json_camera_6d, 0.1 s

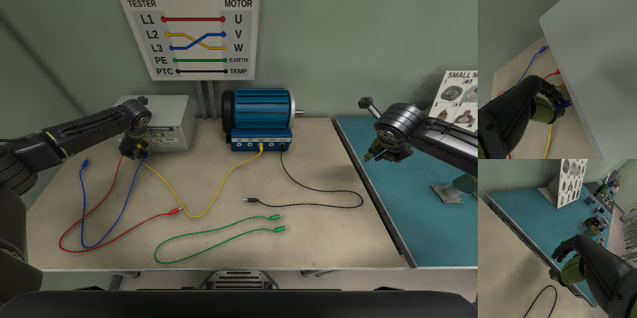R 438 -7 568, -2 56 83, 95 -23 19, 21, tips 15 29 124, 24 65 125, 7 65 125, -10 40 66, -22 39 60. L -371 -21 685, 17 54 83, 98 -19 -8, 6, tips 15 -35 125, 24 -56 126, 6 -55 126, -10 -43 56, -22 -42 51. Base. Head 0 52. Camera 584, 0 -62 -79
{"right": {"position": [0.438, -0.007, 0.568], "rotation": [-0.296, -0.793, 0.533, 0.955, -0.232, 0.186], "gripper": 0.021, "thumb": [0.015, 0.029, 0.124], "index": [0.024, 0.065, 0.125], "middle": [0.007, 0.065, 0.125], "ring": [-0.010, 0.040, 0.066], "little": [-0.022, 0.039, 0.060]}, "left": {"position": [-0.371, -0.021, 0.685], "rotation": [-0.108, -0.824, 0.557, 0.979, -0.186, -0.084], "gripper": 0.006, "thumb": [0.015, -0.035, 0.125], "index": [0.024, -0.056, 0.126], "middle": [0.006, -0.055, 0.126], "ring": [-0.010, -0.043, 0.056], "little": [-0.022, -0.042, 0.051]}, "base": [0.000, 0.000, 0.000], "head": [0.001, 0.901]}

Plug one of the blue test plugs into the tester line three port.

{"right": {"position": [0.438, -0.006, 0.566], "rotation": [-0.296, -0.794, 0.531, 0.955, -0.231, 0.186], "gripper": 0.021, "thumb": [0.015, 0.029, 0.124], "index": [0.024, 0.065, 0.126], "middle": [0.006, 0.065, 0.126], "ring": [-0.010, 0.041, 0.065], "little": [-0.021, 0.039, 0.060]}, "left": {"position": [-0.372, -0.027, 0.690], "rotation": [-0.117, -0.812, 0.571, 0.978, -0.193, -0.075], "gripper": 0.000, "thumb": [0.017, -0.051, 0.119], "index": [0.022, -0.049, 0.123], "middle": [0.006, -0.048, 0.122], "ring": [-0.011, -0.042, 0.056], "little": [-0.022, -0.042, 0.051]}, "base": [0.000, 0.000, 0.000], "head": [0.001, 0.901]}
